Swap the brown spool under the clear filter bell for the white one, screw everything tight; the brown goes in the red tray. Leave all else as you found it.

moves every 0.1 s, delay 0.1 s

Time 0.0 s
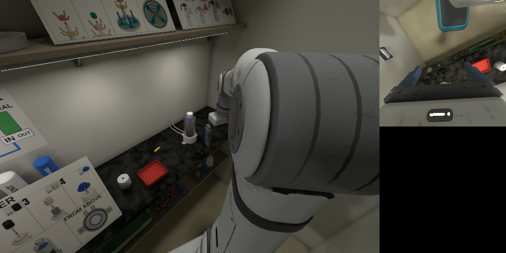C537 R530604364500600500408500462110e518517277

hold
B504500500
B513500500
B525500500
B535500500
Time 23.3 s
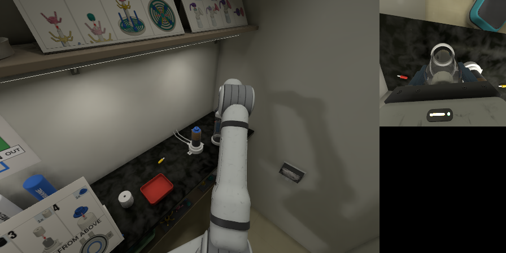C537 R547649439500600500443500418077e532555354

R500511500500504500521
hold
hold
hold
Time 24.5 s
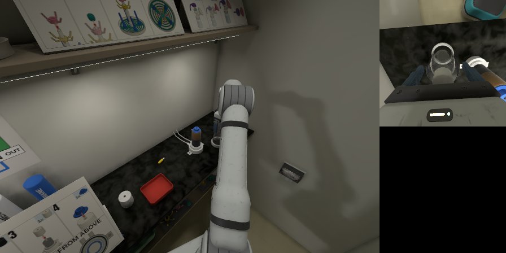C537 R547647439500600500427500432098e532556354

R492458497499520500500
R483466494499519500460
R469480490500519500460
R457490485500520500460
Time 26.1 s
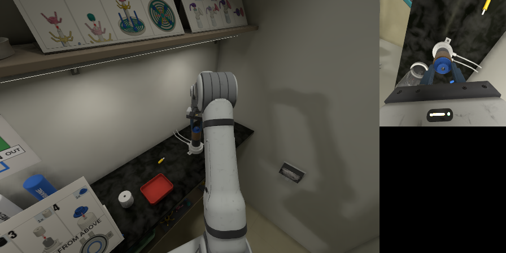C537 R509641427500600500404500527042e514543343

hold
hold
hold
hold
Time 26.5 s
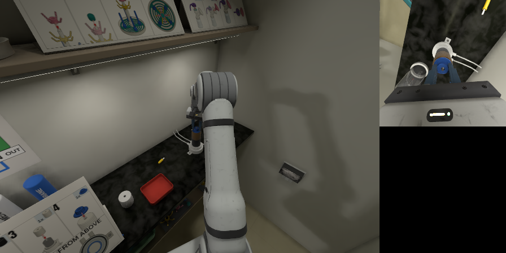C537 R509641427500600500404500527027e514543343

hold
hold
hold
R500499499500477500500
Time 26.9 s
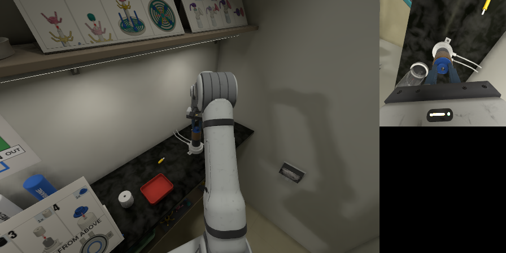C537 R509641427500600500404500527026e514543343

R500499499500454500500
R500499499500445500500
R500499499500445500500
R501499499501444500500
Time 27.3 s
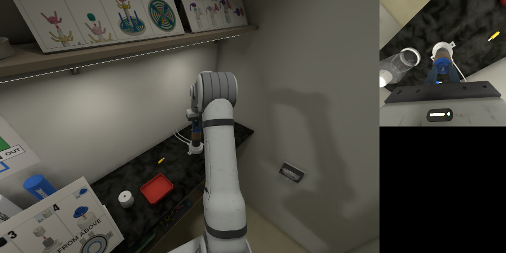C537 R509641427500600499406500466026e514543343

R501499500501444500500
R501499500500444500500
R501499500500444500500
R501499500501444500500
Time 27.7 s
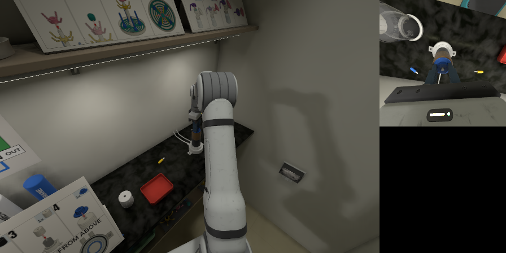C537 R509641427500600500460499408026e514543343

R501499500501445500500
R501499500501445500500
R501499500501444500500
R501499500501444500500
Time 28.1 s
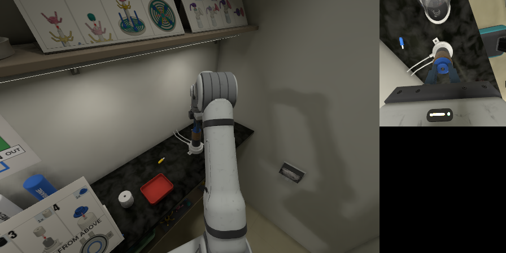C537 R509640427500600499539500408026e514543343

R501499500501444500500
R501499500501444500500
R501499501501448500510
R501499501500467500500
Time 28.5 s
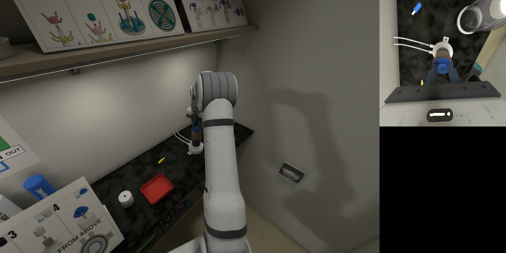C537 R509640427500600500594500465026e514542343

R501499501500491500500
R500500500500521500500
R499500499501544500500
R500500500500555500500
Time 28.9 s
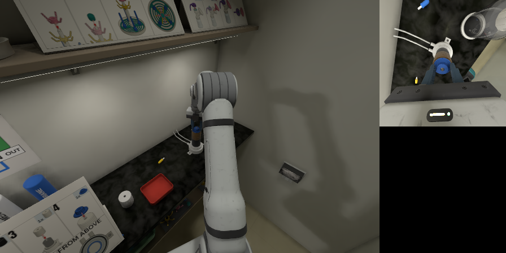C537 R510640427500600499593500463036e514543343

R500500500500557500500
R500500500500557500500
R500500499500557500500
R500499499500558500500
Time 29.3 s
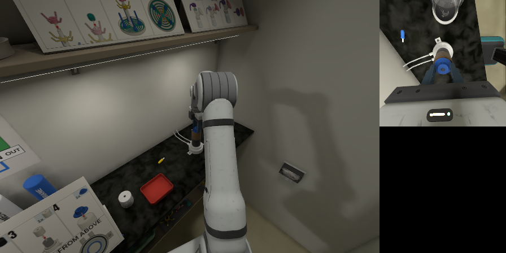C537 R509640427500600500535500406036e514542343

R500500500499558500500
R500500500499557500500
R500500500500557500500
R500499500500557500500
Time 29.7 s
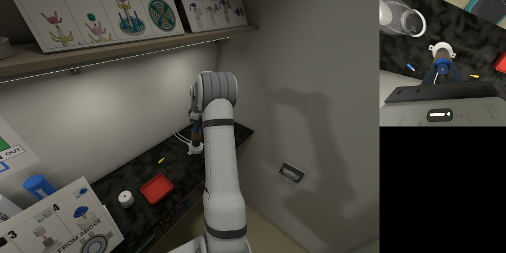C537 R509640427500600500454500411036e514543343

R500499500500557500500
R500500500500557500500
R500500500500557500500
R500500499500557500500
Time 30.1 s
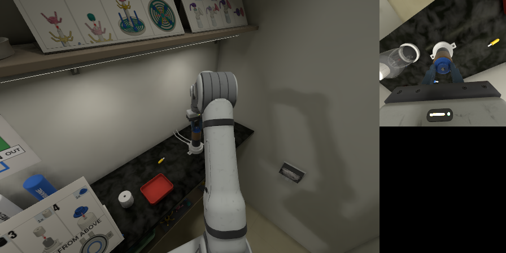C537 R509640427500600500403500474036e514542343

R500500500499558500500
R500500500499558500500
R500500500500557500500
R500499500500557500500
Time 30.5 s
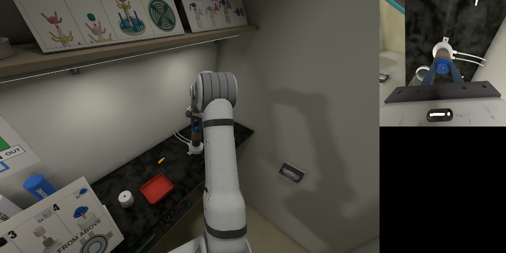C537 R509640427500600499416501555036e514543343

R500499500500557500500
R500500500500557500500
R500500500500557500500
R500499499500557500500
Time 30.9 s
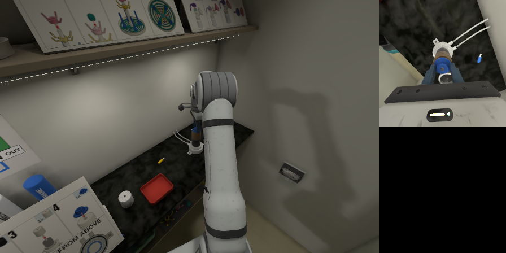C537 R509640427500600500484500599036e514543343

R501500500500557500500
R500500500500558500500
R500500500500558500500
R500500499500557500500
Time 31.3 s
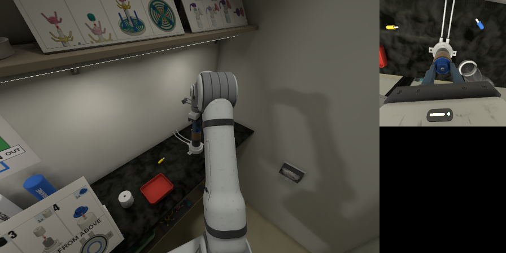C537 R509640427500600500563500578036e514543343

R500500500500553500500
R500499500500534500500
R500499500500513500500
hold
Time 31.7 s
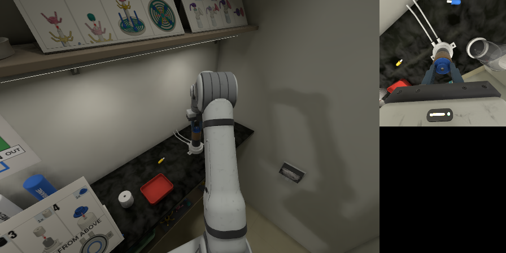C537 R509640427500600500596500528036e514542343

R500500500500500500482
hold
hold
hold
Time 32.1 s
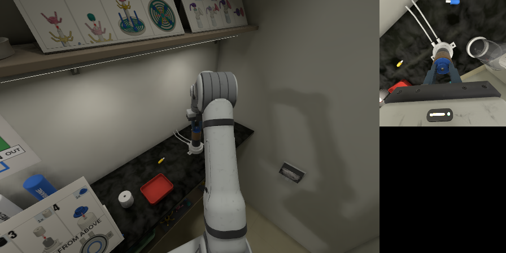C537 R509640427500600500596500527027e514542343

hold
hold
hold
hold
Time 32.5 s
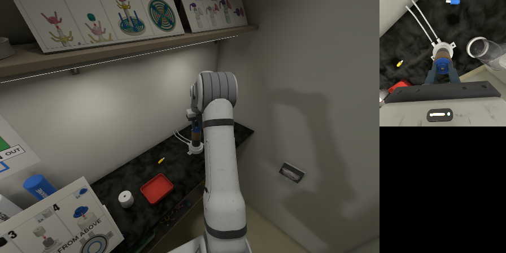C537 R509640427500600500596500527026e514542343

R501500499500477500500
R501500499500453500500
R501500499500443500500
R501500499500443500500
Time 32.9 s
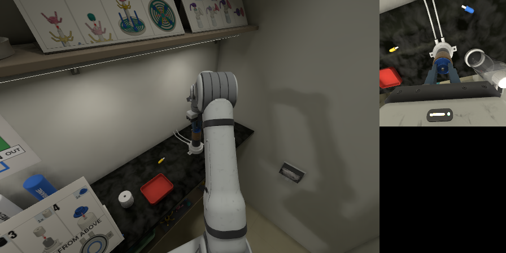C537 R509640427500600500576500565026e514542343

R501500500500443500500
R501500500500442500500
R501500500501442500500
R501500500501443500500
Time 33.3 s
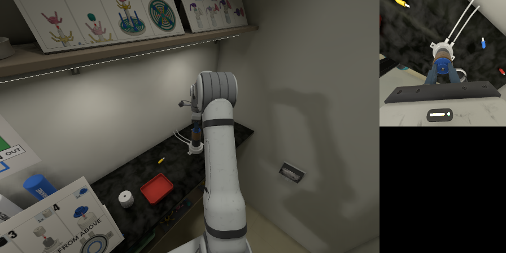C537 R509640427500600499503501600026e514543343

R501500500500443500500
R501500500500442500500
R501500500501442500500
R501499500501443500500
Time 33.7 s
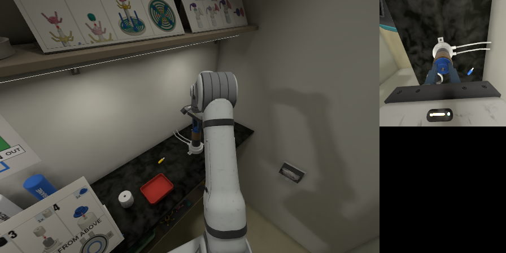C537 R509640427500600499428500569026e514542343

R501499500501443500500
R501499500500443500500
R501499500500443500490
R500499500501443500500
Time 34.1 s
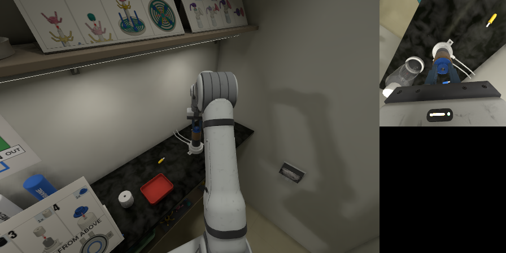C537 R509640427500600499400500494026e514542343

R500499500501442500500
R500499500501442500500
R500499500500443500500
R500499500500443500500
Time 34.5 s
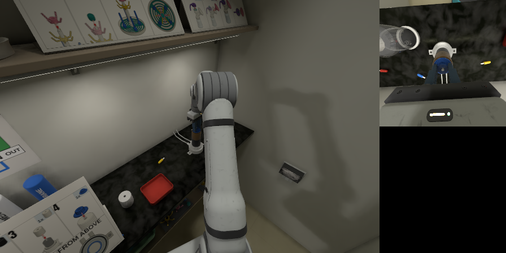C537 R509640427500600500438500422026e514542343

R500499500501443500500
R500499500501443500500
R500499500500443500500
R500499500500442500500
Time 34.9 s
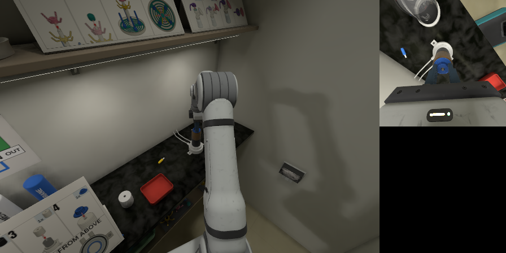C537 R509640427500600500516500401026e514542343

R500499500501442500500
R500499500501443500500
R500499500500443500500
R500499500500446500510
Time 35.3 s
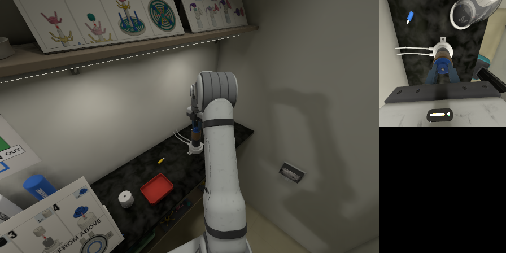C537 R509640427500600500584500446025e514542343

R500499500500466500500
R500499500500491500500
R500500500500521500500
R500500499500544500500
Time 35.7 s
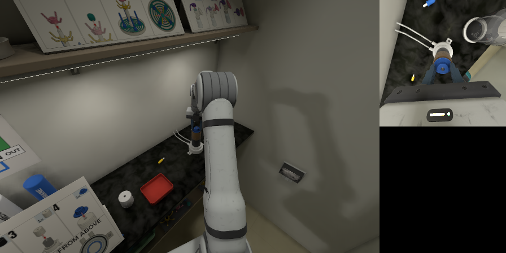C537 R509640427500600500596500471036e514542343

R500500499500555500500
R500500500500557500500
R501500500500557500500
R501500500500557500500
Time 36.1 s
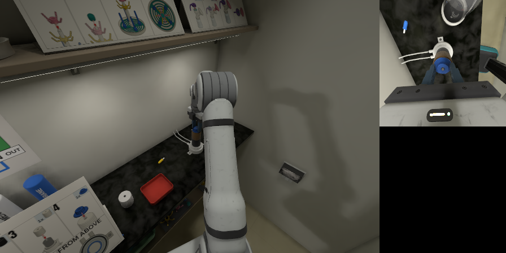C537 R509640427500600500554500416036e514542343

R500500500500558500500
R500500500499558500500
R500500500499557500500
R500499500500557500500
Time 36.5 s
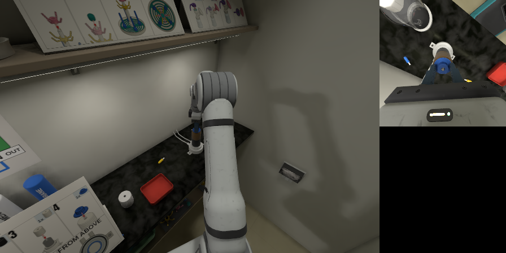C537 R509640427500600499473500404036e514542343

R500499499500557500500
R500500499500557500500
R500500500500557500500
R500500500500557500500
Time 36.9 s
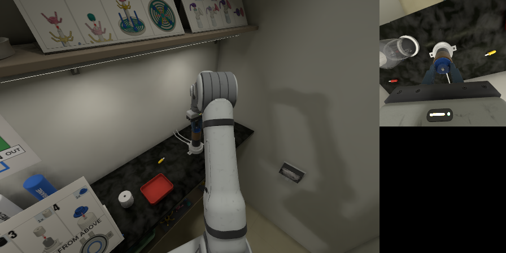C537 R509640427500600500411500455036e514542343

R500499500500557500500
R500500500500558500500
R500500500500558500500
R500500500500557500500
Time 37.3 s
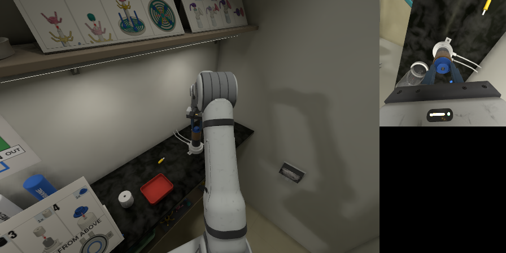C537 R509640427500600500407500536036e514542343

R500499500500557500500
R500500500500557501500
R500500499500557501500
R500500499500557500500
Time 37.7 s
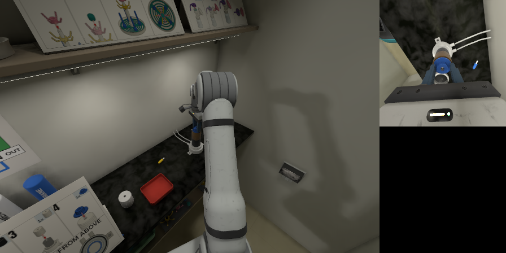C537 R509640427500600500464500593036e514542343

R500499500499557500500
R500500500500557500500
R501500500500558500500
R500499500500558500500
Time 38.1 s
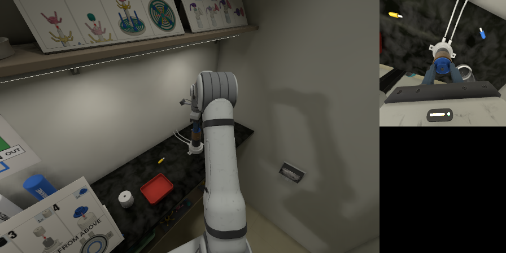C537 R509640427500600500554500584036e514542343

R500499500500557500500
R500500500500553500500
R500500500500534500500
R500500500500513500500
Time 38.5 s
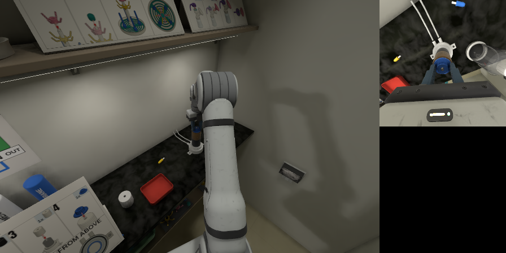C537 R509640427500600500595500532036e514542343

hold
R500500499500500500482
hold
hold
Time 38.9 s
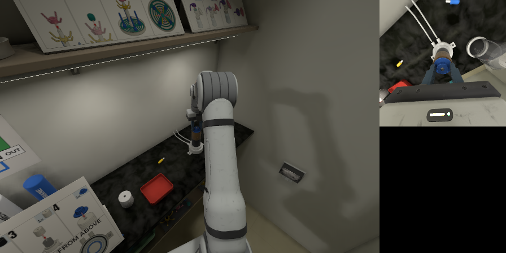C537 R509640427500600500596500527028e514542343

hold
hold
hold
R500499500500477500500
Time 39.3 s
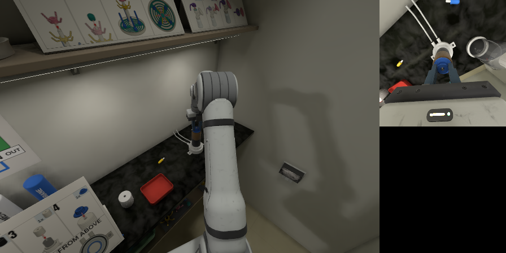C537 R509640427500600500596500527027e514542343

R500499500500453500500
R500499500500443500500
R500499500500443500500
R500499500500443500500
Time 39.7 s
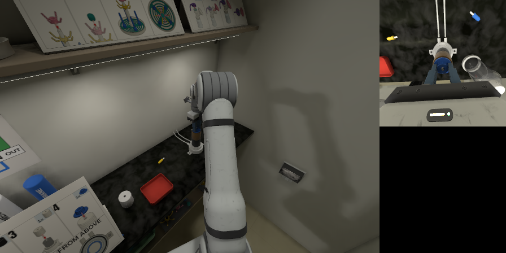C537 R509640427500600500561500579027e514542343

R500499500500443500500
R500499500501443500500
R500499500501443500500
R500499500500442500500
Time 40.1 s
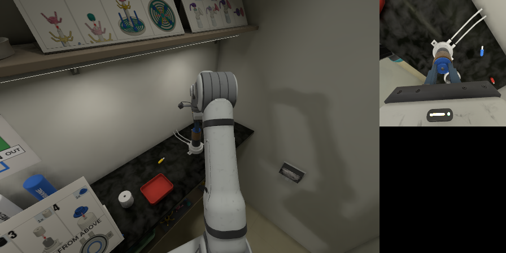C537 R509640427500600500483500599027e514542343

R500499500500442500500
R500499500500443500500
R500499500500443500500
R500499500500443500500
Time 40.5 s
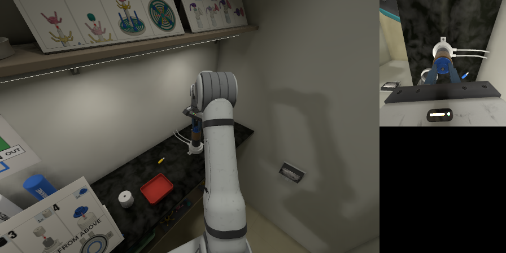C537 R509640427500600500415500553027e514542343

R500499500500443500500
R500499500500443501500
R500499500500442501500
R500499500501442501500
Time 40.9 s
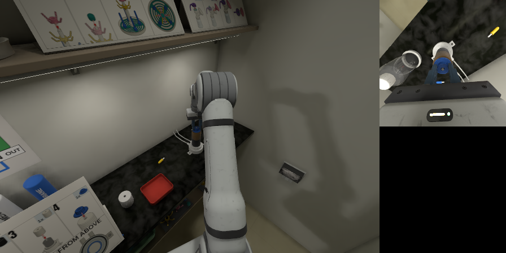C537 R509640427500600499404500473027e514542343

R500499500501443500500
R501499500500443500500
R501499500500443500500
R501499500501443500500
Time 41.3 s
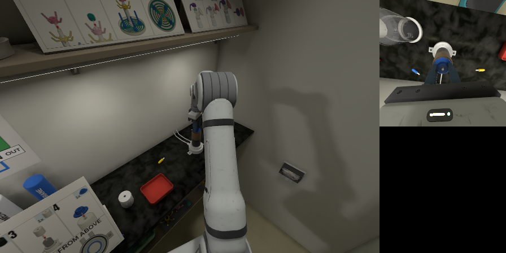C537 R509640427500600500455500411027e514542343

R501499500500443500500
R501499500500442500500
R501499500501442500500
R501499500501443500500
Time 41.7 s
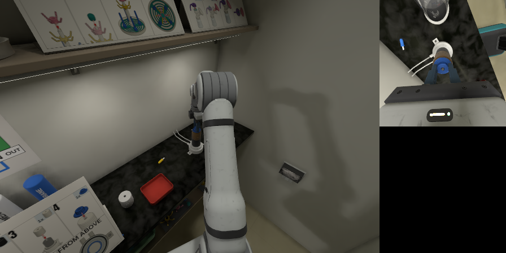C537 R509640427500600499537499407027e514542343

R501499500501443500500
R501499500501443500500
R501499500501446500510
R500499500500466500509
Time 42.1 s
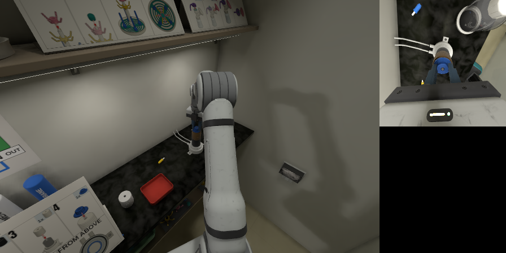C537 R509640427500600500593500464027e514542343

R500499500500491500500
R500499500500521501500
R500500500500544500500
R501500500500555500500
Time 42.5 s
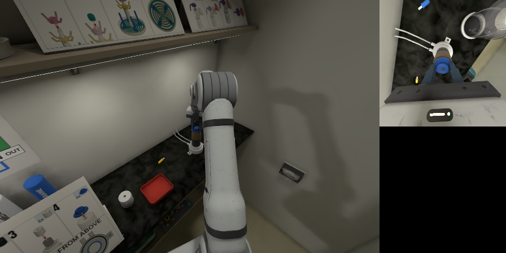C537 R509640427500600499593500462036e514542343

R500500500500557500500
R500500500500557500500
R500500500500557500500
R500500500500557500500
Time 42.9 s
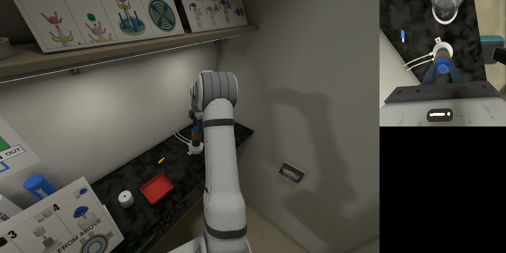C537 R509640427500600500535500406036e514542343

R500499499500557500500
R500500499499557500500
R500500500499558500500
R500500500499558500500
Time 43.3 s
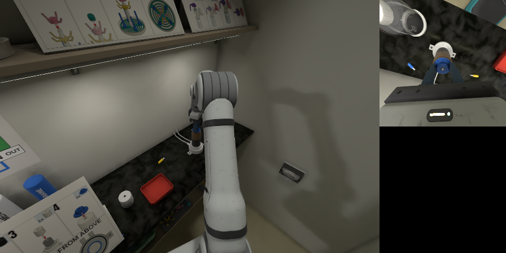C537 R509640427500600500454500411036e514542343

R500499500500557500500
R500499500500557500500
R500500500500557500500
R500500500499557500500
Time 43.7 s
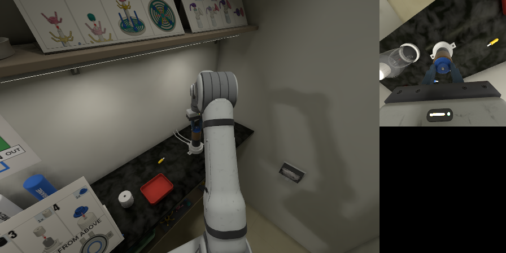C537 R509640427500600500403500475036e514542343

R500500499499557500500
R500500500500557500500
R500500500500557500500
R500499500500558500500
